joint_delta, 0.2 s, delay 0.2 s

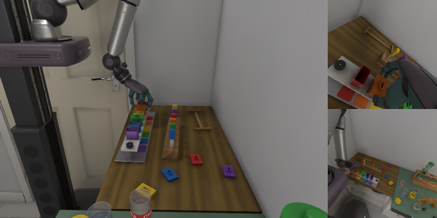R joints -14 68 0 133 15 -57 8, 370 48 100, 0 -2 -100, 99 -10 0, 48, tips 15 16 124, 24 79 125, 6 79 125, -10 43 56, -22 42 51. Torso joints 946. Camera 438 -843 493, 4 91 -42, 100 -4 1

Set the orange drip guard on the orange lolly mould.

R500502500497500501500509t500495500i500506500m500506500r500500500l500500500
